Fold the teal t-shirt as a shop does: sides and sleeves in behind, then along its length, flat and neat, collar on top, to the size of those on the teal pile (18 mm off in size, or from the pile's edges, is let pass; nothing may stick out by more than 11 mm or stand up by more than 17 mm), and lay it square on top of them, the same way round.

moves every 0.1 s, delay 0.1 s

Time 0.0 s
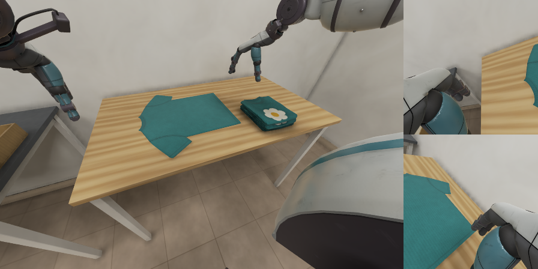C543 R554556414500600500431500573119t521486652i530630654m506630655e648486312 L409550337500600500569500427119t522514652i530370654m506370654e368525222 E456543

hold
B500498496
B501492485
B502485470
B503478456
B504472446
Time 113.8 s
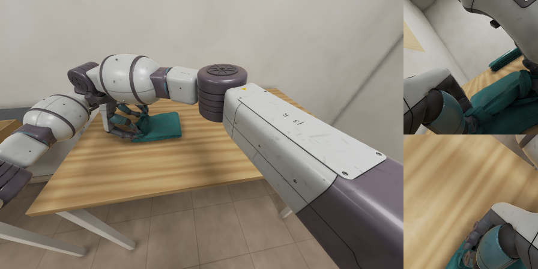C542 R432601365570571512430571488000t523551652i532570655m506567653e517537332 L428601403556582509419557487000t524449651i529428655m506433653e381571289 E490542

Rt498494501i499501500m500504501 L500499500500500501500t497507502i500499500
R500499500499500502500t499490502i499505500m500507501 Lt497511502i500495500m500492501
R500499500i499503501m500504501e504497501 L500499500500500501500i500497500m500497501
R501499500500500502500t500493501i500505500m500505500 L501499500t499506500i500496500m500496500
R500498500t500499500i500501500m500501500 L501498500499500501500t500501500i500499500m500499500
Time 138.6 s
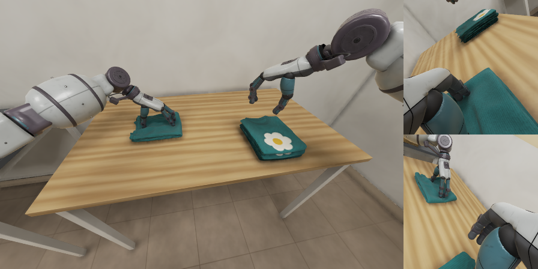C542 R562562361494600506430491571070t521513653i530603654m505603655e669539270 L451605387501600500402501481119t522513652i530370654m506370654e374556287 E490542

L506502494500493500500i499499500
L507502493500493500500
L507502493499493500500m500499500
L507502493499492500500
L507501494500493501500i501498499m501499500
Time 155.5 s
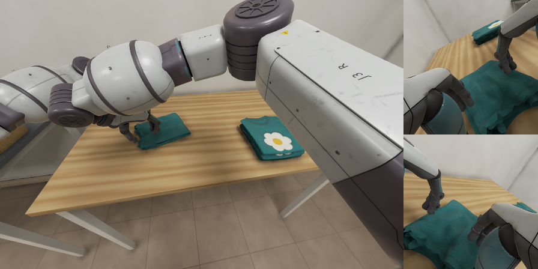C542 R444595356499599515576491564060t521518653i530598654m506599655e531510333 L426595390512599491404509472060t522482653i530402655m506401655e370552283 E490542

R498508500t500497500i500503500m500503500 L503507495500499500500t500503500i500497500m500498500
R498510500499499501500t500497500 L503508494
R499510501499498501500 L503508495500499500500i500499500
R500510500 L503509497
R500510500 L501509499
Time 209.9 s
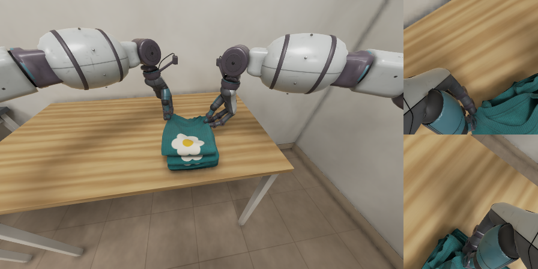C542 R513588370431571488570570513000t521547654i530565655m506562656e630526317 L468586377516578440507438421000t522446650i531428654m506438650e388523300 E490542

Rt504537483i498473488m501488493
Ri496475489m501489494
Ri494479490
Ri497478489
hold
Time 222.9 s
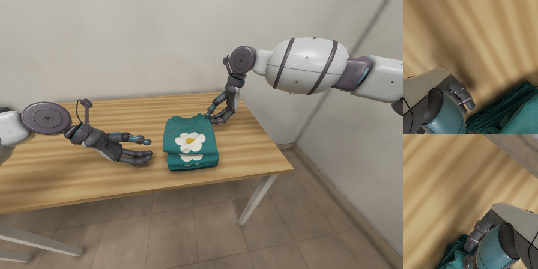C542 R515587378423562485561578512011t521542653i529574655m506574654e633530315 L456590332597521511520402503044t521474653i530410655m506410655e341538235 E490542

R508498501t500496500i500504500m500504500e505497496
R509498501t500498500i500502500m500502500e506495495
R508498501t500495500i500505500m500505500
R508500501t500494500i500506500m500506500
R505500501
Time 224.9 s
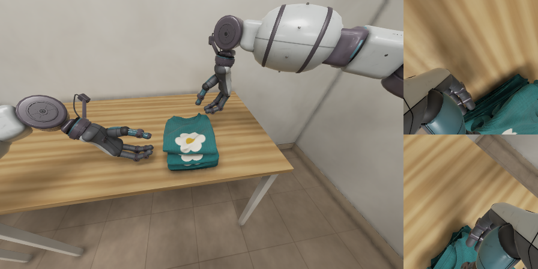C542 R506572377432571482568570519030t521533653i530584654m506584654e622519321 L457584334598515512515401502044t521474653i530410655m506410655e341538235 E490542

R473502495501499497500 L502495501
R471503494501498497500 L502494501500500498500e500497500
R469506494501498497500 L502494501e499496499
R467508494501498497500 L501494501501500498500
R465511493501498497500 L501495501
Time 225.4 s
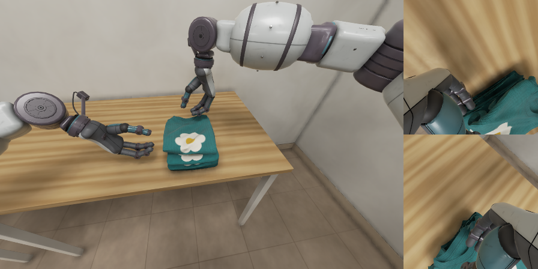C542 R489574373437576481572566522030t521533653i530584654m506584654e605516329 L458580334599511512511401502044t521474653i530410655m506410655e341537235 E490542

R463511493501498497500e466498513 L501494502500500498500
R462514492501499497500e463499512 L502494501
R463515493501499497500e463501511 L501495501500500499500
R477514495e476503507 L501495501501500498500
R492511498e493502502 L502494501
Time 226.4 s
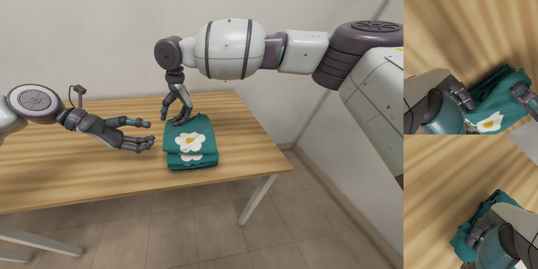C542 R471586369442579480575561525030t521533653i530583654m506583654e588518335 L460573335599506512506400501044t521474653i530410655m506410655e341537236 E490542

Rm500500501
R500501500
L500500500
Rm500501501
L500500500t519494501i500487501m500494501
Lt550469491i502460495m499468504
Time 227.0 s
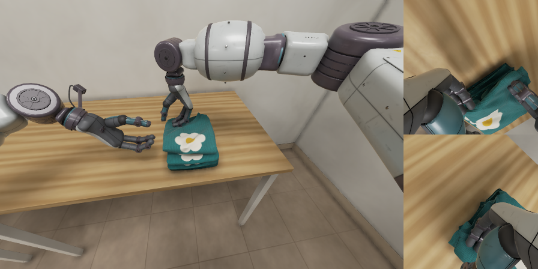C542 R471586369442579480575561525030t521533653i530583654m506582655e588518335 L460573336599505512505400501045t526473654i530406655m506408655e341537236 E490542

Rm500502500 Lt563443472i505436482m500438497
Lt544426453i507433468m500422478
Lt500426447i505461476m501436467
Ri501500501 Lt488455464i502485487
Rm500502501 Lt486480485i501493493m501492493
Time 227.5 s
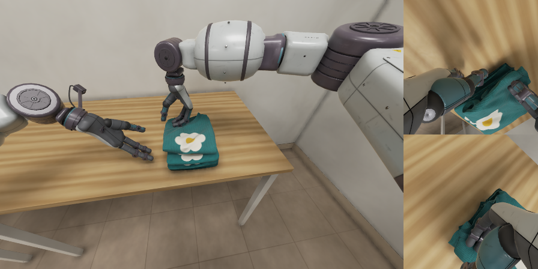C542 R471586369442579480575561525030t521533653i530583655m506583654e588518335 L460573336599505512505400501036t582378595i537330626m506314629e341537236 E490542

Lt493497500i501499500m500514511
Lt493508512i502511511m500563529
Rm500502501 Lt486518520i503528522m501617501
Lt477524520i503525518m501615442
Ri500500499 Lt476519512i501522513m501566429
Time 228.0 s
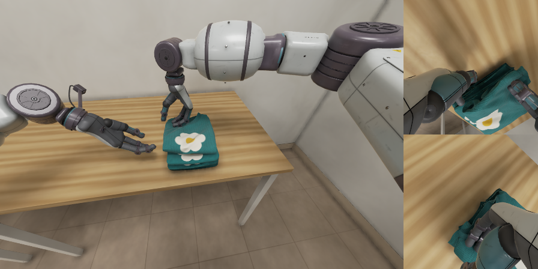C542 R471586369442579480575561525030t521533653i530583655m506583655e588518335 L460573336599505512505400501000t562392613i540350643m507436630e341537236 E490542

Ri499500499 Lt482509503i500514506m500516455
Lt491504500
Lt498504502m500499493
Lt500504502
Lt500503501
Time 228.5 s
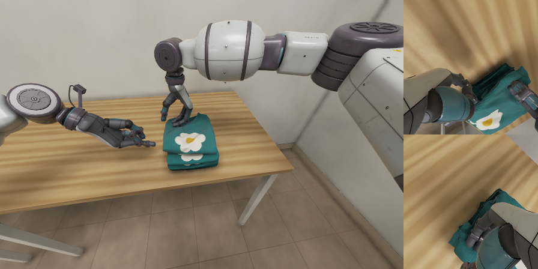C542 R471586369442579480575561525030t521533653i530583654m506583655e588518335 L460573336599505512505400501000t545403617i540364649m507450581e341537236 E490542

hold
Rm500503500
L501500499501500500500
R500502500 L503500494505500501500
L506500489509500502500
R500502500 L508500487510500502500
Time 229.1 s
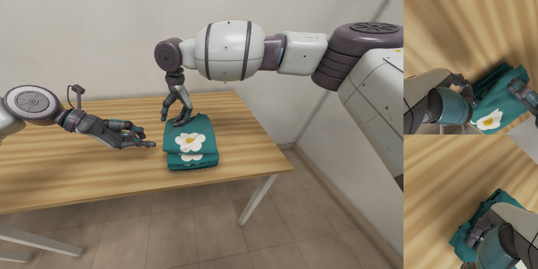C542 R471586369442579480575561525030t521533653i530583654m506583654e588518335 L461573334599506512506400496000t544404617i540364649m508450580e341537234 E490542

R500503500 L508500487510500501500
L507500487510500501500
R500503500i501501501m500503502 L507500487510500501500e497498486
R499504500 L508500487510499502500
L508500488510500502500
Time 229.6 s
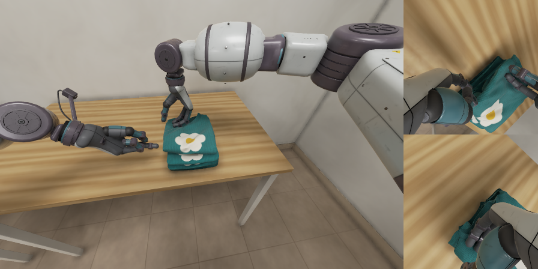C542 R471587370442579480575561525030t521533653i530583655m506583654e588519335 L465573327599506513508403477000t544404617i540364649m508450580e339538227 E490542

R500505500 L508501488509500501500
Ri500501500m500504502 L506501489508500501500
R499505500 L503501493505500501500
Rm500505502 L501500498
Ri499502500m500506502
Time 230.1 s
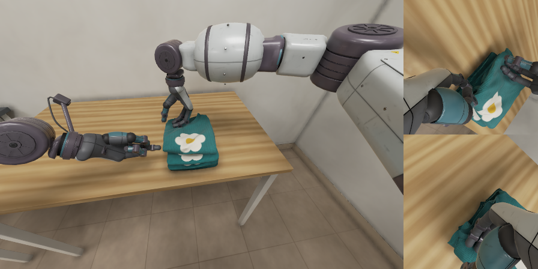C542 R471587370442579481575561525029t521533653i530582655m506582654e588519335 L468574322599506514511407464000t544404617i540364649m508450580e338538222 E490542

hold
hold
Ri500502500
L499502501
Ri500502500m499507501 L499502502
Rm499507502
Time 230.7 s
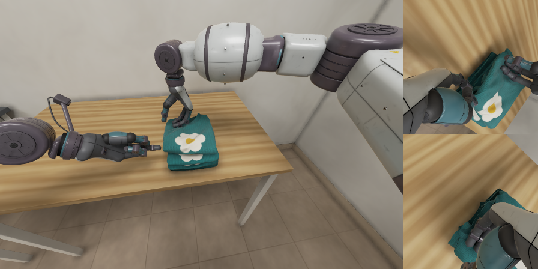C542 R471587370442579481575561525029t521533653i530583654m506582654e588519335 L468574322599506514511407464000t544404617i540364649m508450580e338538222 E490542

Ri500502501
Rm500507502
Rm500508502
L501502500
L502505500
Ri501502500 L504506500
L506504501
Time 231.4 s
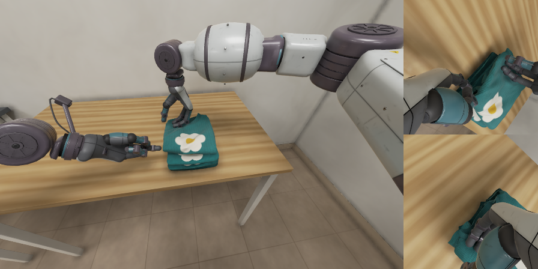C542 R471587370442579481575561525030t521533653i530583655m506583654e588519335 L469575322599506514511407464000t544404617i540364649m508450580e338538223 E490542

L508501502
Rm500508503 L508500502
Ri500502501 L506498502
L504496502
L505494501
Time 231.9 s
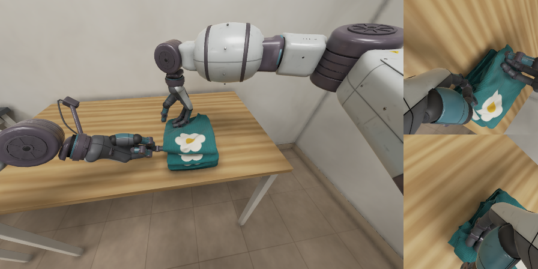C542 R471587370442579481575561525030t521533653i530584655m506583654e588519335 L472575322599506514511407464000t544404617i540364649m508450580e338538227 E490542

L506495501
Ri500501500 L506497502
Rm499508502 L506499502
L507500502e502497508
L507500502e502496508
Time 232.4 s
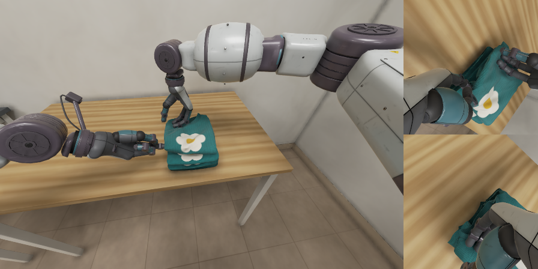C542 R471587370442579481575561525030t521533653i530583655m506583654e588519335 L476573323599506514511407464000t544404617i540364649m508450580e339537230 E490542

L508501502e502496509
L508502502e502498509
L508501502e502502508
L507501502e502502507
Ri499501500 L505501501e501498505
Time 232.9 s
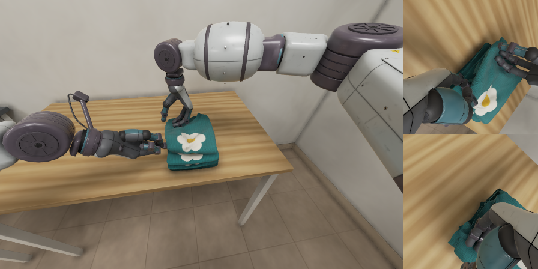C542 R471587370442579481575561525030t521533653i530583655m506583654e588518335 L480573323599506514511407464000t544404617i540364649m508450580e340537235 E490542

Rm500508503 Le500498502
hold
hold
L500501501
Ri501502500 L502501502497500500500
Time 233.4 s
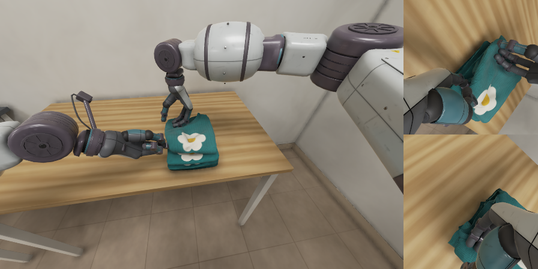C542 R471587370442579481575561525030t521533653i529583655m506583655e588518335 L481573323599506514511407464000t544404617i540364649m508450580e341536235 E490542

L503501503494500499500
L503500503491500498500
L502500503489500498500
Rm500509502 L501500503489500498500
Ri500501501 L501501503489500498500i499500501
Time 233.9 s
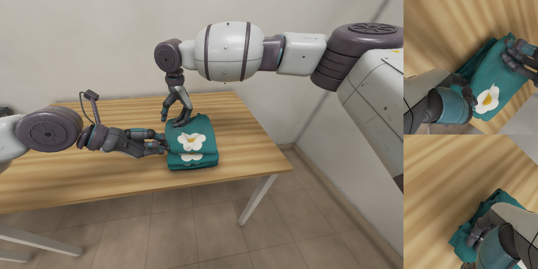C542 R471587370442579481575561525030t521533653i530584654m506583655e588518335 L482573324599506513508402480000t544404617i541364649m508450580e342536240 E490542

L500501503489500498500
L499500503488500498500
R500505501 L498500502488501498500i499499500
Ri500501500 L499501502489501498500
Li499498499
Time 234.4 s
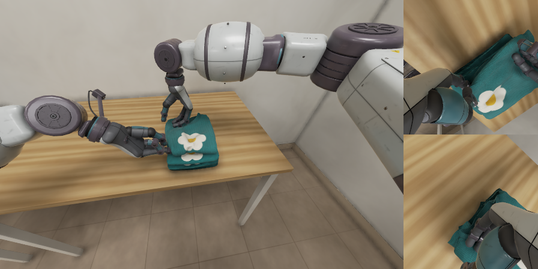C542 R471587370442579481575561525030t521533653i530583655m506583654e588518335 L481573325599505512505400500000t544404617i540365651m508450580e343536243 E490542

L500501501497500500500
L500501500499500500500
Li499496498
hold
hold
L498500502495500499500
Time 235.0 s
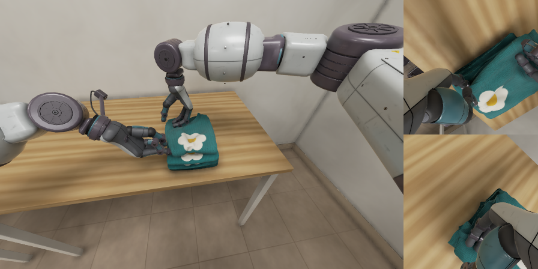C542 R471587370442579480575561525030t521533653i530583655m506583654e588519335 L481573325599505512505400502000t544404617i540365650m508450580e343536244 E490542

L497498504490500499500i499496498e502496506
L495498504488500498500
L494499504488500498500
L492500504489500498500
L491500504490500498500
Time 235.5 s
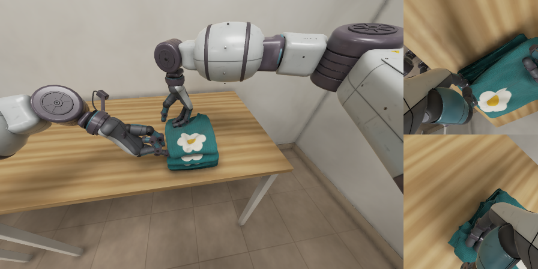C542 R471587370442579480575561525030t521533653i530583655m506583654e588519335 L479572327599504511502402519000t544404617i540363649m508450580e344536246 E490542

L491501504490500499500i500498500
L492501504490501499500
Rm499509503 L492501504491501499500
L492501503493500499500
L495501502496500499500
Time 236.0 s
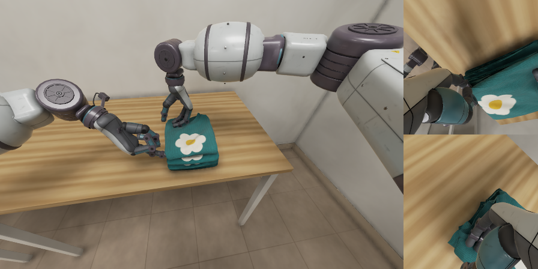C542 R471587370442579480575561525030t521533653i530583655m506583654e588519335 L475572328599504510500407536000t544404617i540363649m508450580e345537247 E490542

hold
Li500501500
Rm500509503 Li500502501
hold
L501501503
L502501505
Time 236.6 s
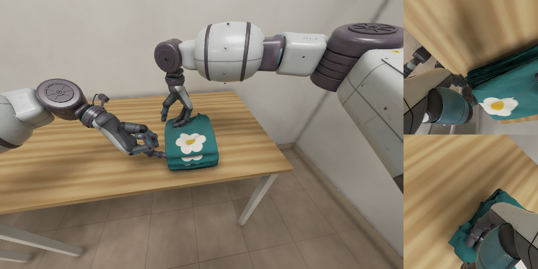C542 R471587370442579481575561525030t521533653i530583655m506583655e588519335 L474572329599503510499407538000t544404617i540363650m508450580e345537248 E490542

Rm500509502 L505500504502500500500
L507500502504500501500
R500503500 L509500500504500501500e501495503
R500500500 L508500499504500501500
R500498500m500509502 L507500498
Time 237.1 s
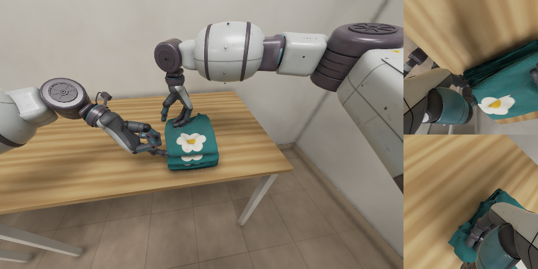C542 R471586369442579480575561525030t521533653i530583655m506584655e588518335 L477571329599504510500406533000t544404617i540364650m508450580e346536249 E490542

R500497500 L504501498
R500498499 L501501498498500499500
R501499498i500499500m500504501 L499500498496500499500
R501500498m500502500 L498500498496500499500i500500499
R501500498m500501500 L497501498496500499500
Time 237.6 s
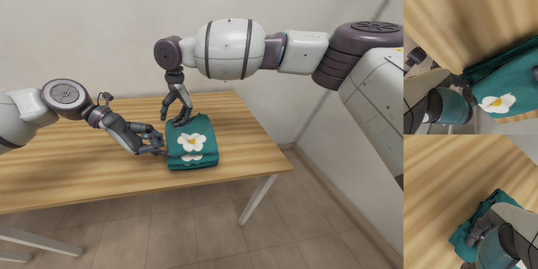C542 R471585369442579480575561525033t521533653i530584655m506589656e588518335 L478571328599504510500406534000t544404617i540364650m508450580e346536249 E490542

R500500497m500499500 L497501499495500499500
R500500497m499498500 L497501499495500499500
Rm499498500
Rm500498500 Li500500501
Rm500498500
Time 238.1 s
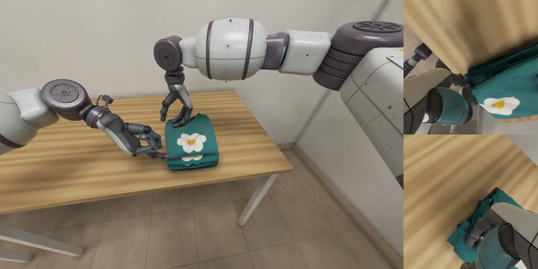C542 R471585368442579480575561525032t521532653i530583655m505586655e589518334 L477572327599503510499409541000t544404617i540364649m508450580e346536249 E490542

Rm500498499
Rm500498499
hold
Rm500499500
L501500499
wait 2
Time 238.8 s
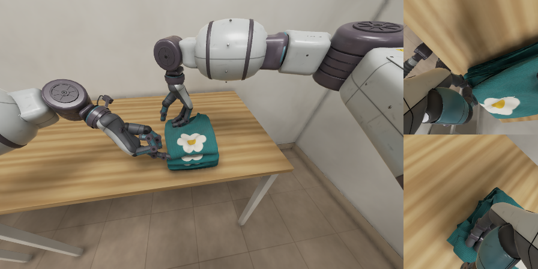C542 R471585368442579480575562525030t521532653i530583655m506583655e589518335 L477572327599503510499409541000t544404617i540364650m508450580e346536249 E490542

hold
R500502500
R500504500
R500505500 L499500500
R500505500 L498500499
L496500498
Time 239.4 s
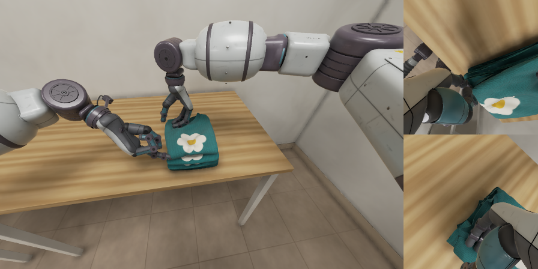C542 R471586368442579480575561525029t521532653i530583655m506582654e589519335 L477572327599503510499409541000t544404617i540364650m508450580e345536249 E490542

Rm500502500 L495500498
Ri500501500 L493500498
L492500498
Rm500503501 L492500498
L492500498
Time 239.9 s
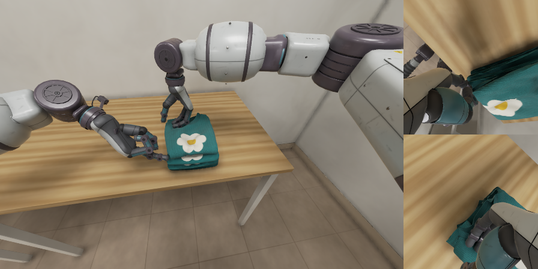C542 R471586368442579480575561525029t521532653i530583655m506582654e589519335 L473572326599503510499409541000t544404617i540364650m508450580e344537245 E490542

L492500498501500501500
Ri500501500m500503502 L492500498502500501500
L492499498503500500500
Ri500502500 L490499497504500500500
Rm501503501 L487498496506500501500e495496484
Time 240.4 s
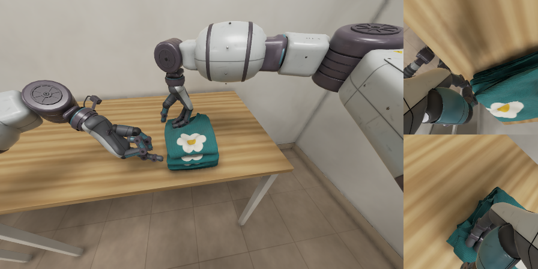C542 R471586368442579480575561525030t521532653i530583654m506582654e589519335 L469571324599503510499407537000t544404617i540364650m508450580e342537240 E490542

Rm501504501 L486497495508500502500
L491497496
Rm500503501
L500501501500500500500
hold
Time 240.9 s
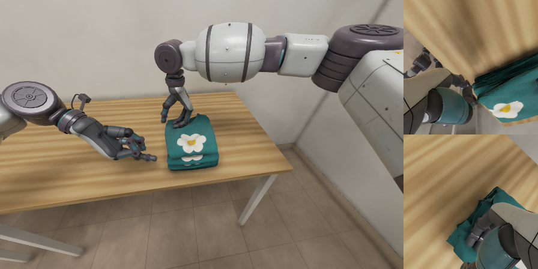C542 R471587368442579480575561525030t521532653i530584654m506583655e589519335 L465571323599504511501405530000t544404617i540364650m508450580e341536235 E490542

hold
Ri499500500
R500503501m499504501
R500503503
R499503504
R499502504i501500500
